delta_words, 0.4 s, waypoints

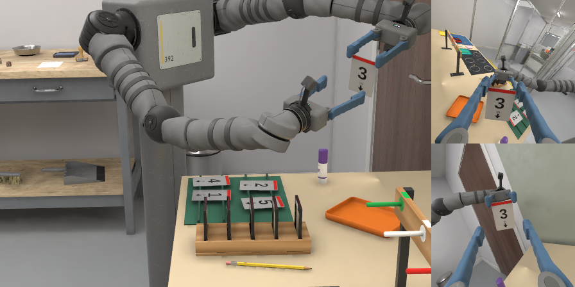R 294 342 1436, 70 -20 68, 71 22 -67, 94. L 360 264 1476, -68 24 -69, -73 -21 65, 64. Camera 627, -1 31 95, 100 2 0

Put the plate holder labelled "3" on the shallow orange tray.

R left 138 down 36 near 95 tipnear 9 cw 10 tipleft 12 L right 0 tipaway 0 close 10
